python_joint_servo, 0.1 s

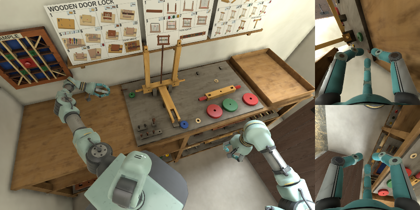R joints 97 45 -80 106 144 -128 63, 475 -229 986, 1 0 -100, 72 70 0, 28, tips 0 -22 147, 19 11 146, -19 11 146. L joints 71 82 -108 38 -32 103 52, 400 641 877, 60 -65 -47, -54 12 -84, 22, tips 0 19 147, 16 -9 147, -16 -10 147. Torso joints 298. Base. Camera 34 -72 1780, 46 33 -83, 60 -80 2
right.servo_j([1.688, 0.791, -1.405, 1.852, 2.506, -2.231, 1.104])
right.gripper.move(0.028)
right.move_thumb(0.000, -0.022, 0.147)
right.move_index(0.019, 0.011, 0.146)
right.move_middle(-0.019, 0.011, 0.146)
left.servo_j([1.237, 1.437, -1.880, 0.658, -0.554, 1.794, 0.905])
left.gripper.move(0.022)
left.move_thumb(0.000, 0.019, 0.147)
left.move_index(0.016, -0.009, 0.147)
left.move_middle(-0.016, -0.010, 0.147)
torso.move(0.298)
base.move(0.000, 0.000, 0.000)

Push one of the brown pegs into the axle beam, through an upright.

right.move_thumb(0.000, -0.022, 0.146)
left.servo_j([1.189, 1.413, -1.888, 0.653, -0.445, 1.774, 1.089])
left.move_index(0.017, -0.010, 0.147)
